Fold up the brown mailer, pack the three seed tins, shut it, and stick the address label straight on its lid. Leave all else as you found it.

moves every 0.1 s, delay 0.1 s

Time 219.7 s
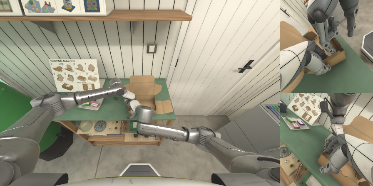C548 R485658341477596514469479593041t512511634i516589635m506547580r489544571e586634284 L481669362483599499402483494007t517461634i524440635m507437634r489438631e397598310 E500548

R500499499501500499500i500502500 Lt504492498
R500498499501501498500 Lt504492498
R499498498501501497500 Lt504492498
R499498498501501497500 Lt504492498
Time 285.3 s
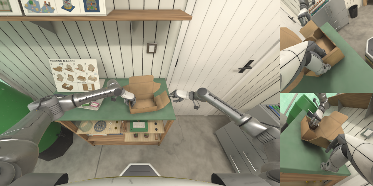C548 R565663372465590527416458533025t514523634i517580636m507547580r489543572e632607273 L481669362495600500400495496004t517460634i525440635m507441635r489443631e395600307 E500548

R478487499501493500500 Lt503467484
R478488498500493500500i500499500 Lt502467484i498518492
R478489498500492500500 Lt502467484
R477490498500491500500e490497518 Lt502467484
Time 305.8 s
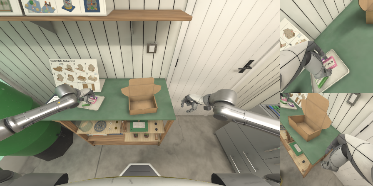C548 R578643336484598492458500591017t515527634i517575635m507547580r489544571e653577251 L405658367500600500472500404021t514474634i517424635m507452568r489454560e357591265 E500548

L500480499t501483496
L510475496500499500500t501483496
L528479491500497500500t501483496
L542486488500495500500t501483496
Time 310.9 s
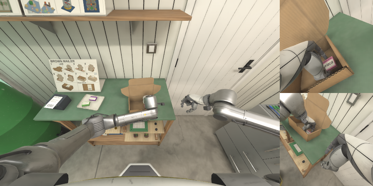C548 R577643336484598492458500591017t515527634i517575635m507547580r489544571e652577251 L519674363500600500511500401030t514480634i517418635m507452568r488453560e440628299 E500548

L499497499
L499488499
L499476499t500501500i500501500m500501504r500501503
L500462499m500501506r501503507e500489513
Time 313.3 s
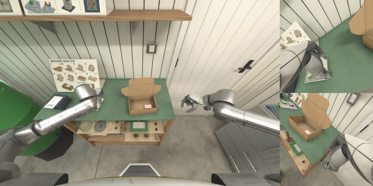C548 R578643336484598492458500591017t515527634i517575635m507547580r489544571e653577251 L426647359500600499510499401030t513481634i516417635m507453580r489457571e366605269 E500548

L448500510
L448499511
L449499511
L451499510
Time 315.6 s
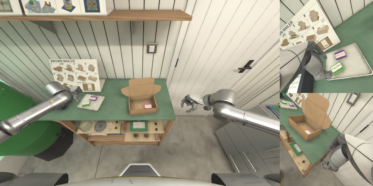C548 R578643337484598492458500591017t515527634i517575635m507547580r489544571e653577251 L385657369500600499512499401030t513481634i516417635m507453580r489457571e358598260 E500548

L501532498501499500500e511520500
L501523498
L501516499
L501513499
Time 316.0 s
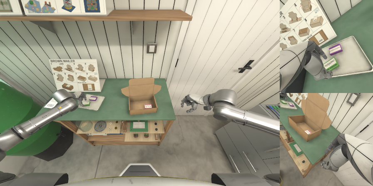C548 R578643336484598492458500591017t515527634i517575635m507547580r489544571e653577251 L385669369500600500512500401030t513481634i516417635m507453580r489457571e362604260 E500548

L500511499
hold
L500501498
hold
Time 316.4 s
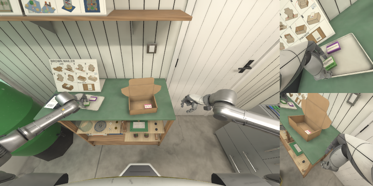C548 R578643336484598492458501591017t515527634i517575635m507547580r489544571e653577251 L386673369500600500512500401029t514480634i516417635m507453580r489457571e363606260 E500548

hold
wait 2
Lt500497500i500502500
Lt501494501i500506501
Lt501491501i500509501
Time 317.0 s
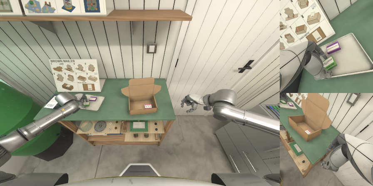C548 R578643337484598492458500591017t515527634i517575635m507547580r489544571e653577251 L385673369500600500512500401026t514478634i516419635m507453580r489457571e363606260 E500548

Lt500499500i500501500
Lt500494498i501506498m500500499r500500499
Lt501487497i502513497m500500496r500500497
Lt501482496i502517496
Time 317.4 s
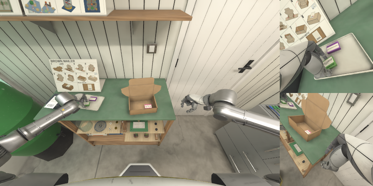C548 R578643337484598492458500591017t515527634i517575635m507547580r489544571e653577251 L385673369500600500512500401021t514475634i517423635m507453578r489456570e363606260 E500548

Lt501483496m500500497r500500497
L500495499t501483496m500500497r500500497
L500487499t501483496m500500497r500500497
L500478500t501483496m500500497r500499497
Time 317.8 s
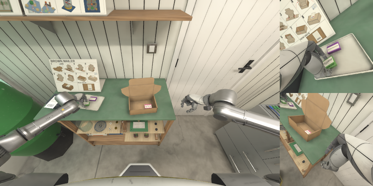C548 R578643336484598492458500591017t515527634i517575635m507547580r489544571e653577251 L385671369500600500512500401020t515474634i517423635m507453574r489456566e362605259 E500548

L501472499t501483496m500500497r500499497
L500471499t501483496m500500497r500499497
L500476499t501483496m500500497r500499497
L500485499t501483496m500499497
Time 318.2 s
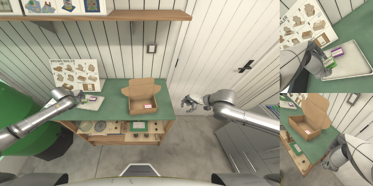C548 R578643337484598492458500591017t515527634i517575635m507547580r489544571e653577251 L385660369500600501512501401020t515474634i517423635m507453570r489455562e359599260 E500548

Lt501483496r500499499
L500498500t501483496r500499499
Lt501483496
Lt501483496
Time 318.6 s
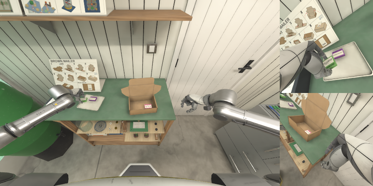C548 R578643337484598492458501591017t515527634i517575635m507547580r489544571e653577251 L386658369500600500512500401020t515474634i517423635m507452568r489454560e359598260 E500548

L500493498t501483496
L500482498t501483496
L509476497t501483496
L525478494t501483496
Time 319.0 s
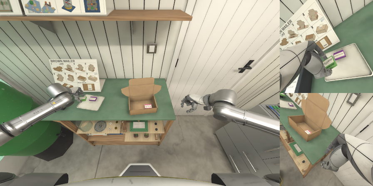C548 R578643336484598492458500591017t515527634i517575635m507547580r489544571e653577251 L387652368500600501512501401020t515474634i517423635m507452568r489454560e358595260 E500548

L538484490t501483496e503502508
L546492488t501483496
L550498488t501483496
L550500488499501500500t501483496
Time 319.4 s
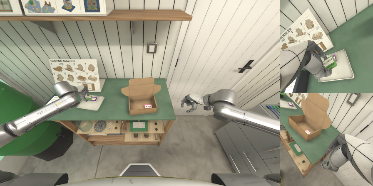C548 R578642337484598492458500591017t515527634i517575635m507547580r489544571e653577251 L406648364500600501513501401020t515474634i517423635m507452568r489454560e360600263 E500548

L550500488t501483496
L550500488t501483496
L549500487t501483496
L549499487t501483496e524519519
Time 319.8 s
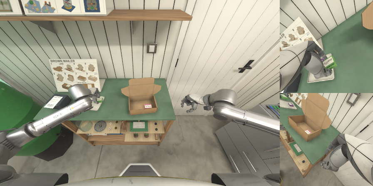C548 R578642337484598492458501591017t515527634i517575635m507547580r489544571e653577251 L428648359500600500512500401020t515474634i517423635m507452568r489454560e369609269 E500548

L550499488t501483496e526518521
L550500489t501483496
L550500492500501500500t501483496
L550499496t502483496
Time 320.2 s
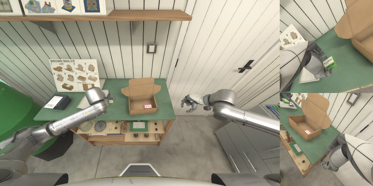C548 R578643337484598492458501591017t515527634i517575635m507547580r489544571e653577251 L450649354499600500511500401020t515474634i517423635m507452568r489454560e382618278 E500548

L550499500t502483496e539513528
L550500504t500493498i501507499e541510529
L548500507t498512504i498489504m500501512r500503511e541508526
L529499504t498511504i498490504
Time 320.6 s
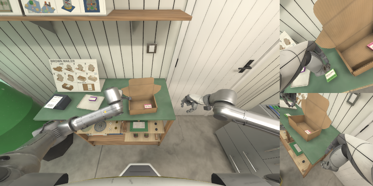C548 R578643336484598492458501591017t515527634i517575635m507547580r489544571e653577251 L472649356499600500511500401000t517460631i518437633m507453571r489455563e400623290 E500548

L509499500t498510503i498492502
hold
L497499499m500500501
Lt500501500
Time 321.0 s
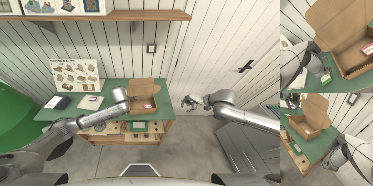C548 R578643336484598492458500591017t515527634i517575635m507547580r489544571e653577251 L475649356499600500511500401012t515469634i516429635m507453580r489457571e402624291 E500548

hold
L497500499t500503500i500497500
L489503496500499500500t499506500i500494500
L480507494500498500500t499509500i500491500
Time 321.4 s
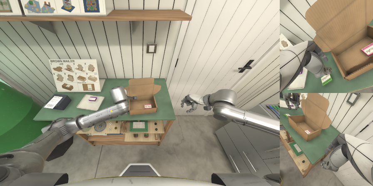C548 R578643336484598492458500591017t515527634i517575635m507547580r489544571e652577250 L473649356499600500512500401017t515472634i517426635m507453580r489457571e400624290 E500548

L470511492500497499500t499510500i500490501
L464516491500497499500t499508500i500492501
L465523491500497500500i500496500e475500474
L472528492500497500500e481501477
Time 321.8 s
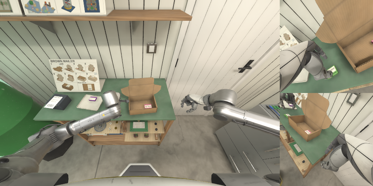C548 R578643336484598492458500591017t515527634i517575635m507547580r489544571e653577251 L459657353500600500516500401032t513483634i516416636m507453580r489457571e390625280 E500548

L484531495e492505482
L494530498e500507488
L499524499e503506493
L500517499e503504496
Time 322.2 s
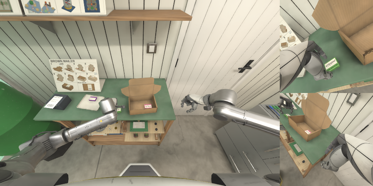C548 R578643337484598492458500591017t515527634i517575635m507547580r489544571e653577251 L455670352500600499517499402033t513483634i517415635m507453580r489457571e388627273 E500548

L500513499
L499510499
L499505499
hold
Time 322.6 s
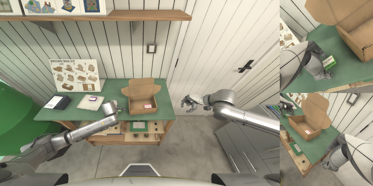C548 R578643337484598492458500591017t515527634i517575635m507547580r489544571e653577251 L455674352500600499517500402033t513483634i517415635m507453580r489457571e389628272 E500548

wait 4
L498499499
hold
hold
Lt501498500i500501500
Lt501494500i500504500
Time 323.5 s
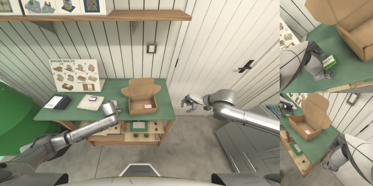C548 R578643337484598492458500591017t515527634i517575635m507547580r489544571e653577251 L455674352500600500517500402033t513483634i517415635m507453580r489457571e389628272 E500548

Lt502491500i500507500
Lt502490500i500510500
Lt500501500i500504500
Lt500495499i500507499m500500499r500500499
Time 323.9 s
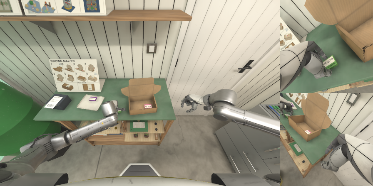C548 R578643337484598492458500591017t515527634i517575635m507547580r489544571e653577251 L455674352500600500517500402023t514477634i516422636m507453580r489457571e389628272 E500548

Lt501486496i502514496m500500496r500500497
Lt502478494i503519495
Lt501479495i502518495m500500497r500500497
L499494499t502479495i502520495m500500497r500500497
L500485499t502479495m500500497r500500497
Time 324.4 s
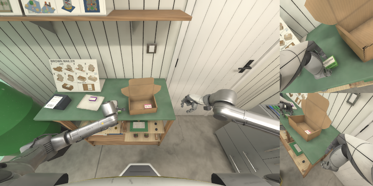C548 R578643337484598492458500591017t515527634i517575635m507547580r489544571e653577251 L455674352500600500517500402020t515474634i517424635m507453576r489457567e389628272 E500548

L499477499t502479495m500500497r500499497
L499471499t502479494m500500497r500499497
L499473499t502479494m500500497r500499497e497492511
L500479499t502479494m500500497r500499497e498493510
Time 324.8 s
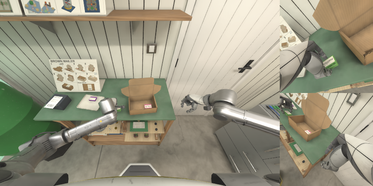C548 R578643337484598492458500591017t515527634i517575635m507547580r489544571e653577251 L455664352500600500517500402020t515474634i517423635m507453571r489456563e387625275 E500548

L500487500t502480494i502521494m500499497r500499498e500496507
Lt502480495r500499499e501498503
L499499499t501480495r500499499
Lt501480495
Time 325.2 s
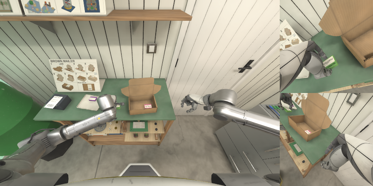C548 R578643336484598492458500591017t515527634i517575635m507547580r489544571e653577251 L455659352500600500517500402020t515474634i517423635m507452568r489454561e387624276 E500548

Lt502479495
Lt502479495
L499496499t502479495
L499486499t502479494
L504477500t502479494
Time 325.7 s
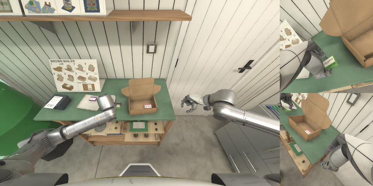C548 R578643336484598492458500591017t515527634i517575635m507547580r489544571e653577251 L455657352500600500517500402020t515474634i517424635m507452568r489454560e387624277 E500548

L516474502t501479494
L530478505500501500500t501479494e523499528
L541487508500502500500t501479494e532501531
L547496509500502500500t501479494e539504528
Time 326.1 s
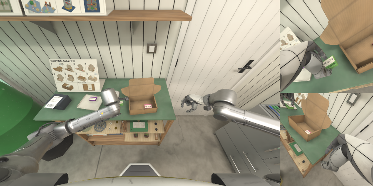C548 R578643337484598492458500591017t515527634i517575635m507547580r489544571e653577251 L467648354500600500516500401020t515474634i517424635m507452568r489454560e396623287 E500548

L548499509500502500500t501479494e542504525
L548499509500502500500t501479494e542502523
L548499509501502500500t501479494e541500522
L546503508501503500500t501479494e539499518
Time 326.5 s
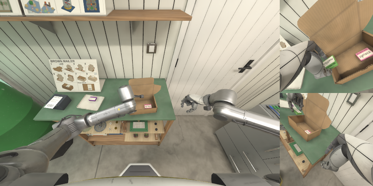C548 R578643336484598492458500591017t515527634i517575635m507547580r489544571e653577250 L489648359499600500513500401020t515474634i517424635m507452568r489454560e415624298 E500548

L540514507t501479494e533501510
L531525506500501499500t501479494e525504502
L516536503t501479494e512509494
L503541499501501499500t501479494e502511489
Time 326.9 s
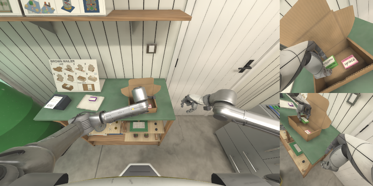C548 R577643336484598492458500591017t515527634i517575635m507547580r489544571e652577250 L503659361499600499511499401020t515474634i517424635m507452568r489454560e426626299 E500548

L497534498t501479494
L497525499t501480494
L498519499t501480494
L499514499t501479495
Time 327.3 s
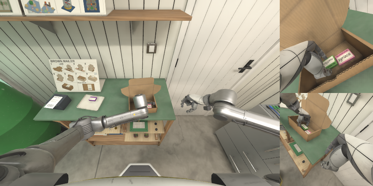C548 R577643336484598492458500591017t515527634i517575635m507547580r489544571e653577251 L503671362499600500510500401020t515474634i517424635m507452568r489454560e426629296 E500548

L498507499t501479495
Lt501479495
Lt501479494
L499499499t501479494
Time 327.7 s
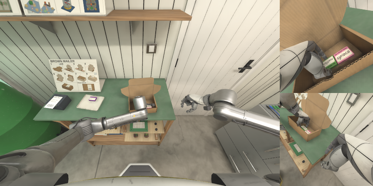C548 R577643336484598492458500591017t515527634i517575635m507547580r489544571e652577251 L502673362500600500510500401020t515474634i517424635m507452568r489454560e426630295 E500548

Lt501486497i502514497
Lt500497500i500503500
Lt500501500i500499500
hold
Lt500501500
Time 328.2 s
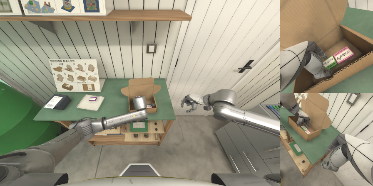C548 R577643336484598492458500591017t515527634i517575635m507547580r489544571e652577251 L503673362500600500510500401024t514476634i517422635m507452568r489454560e426630295 E500548

Li500499500
Lt500503500i500497500
Lt499508500i500492500m500501504r500502504
Lt499510500i500490500m500502507r500503507
Lt498511500i500489500m500502508r500502508
Lt499509500i500492500m500500507r500500506
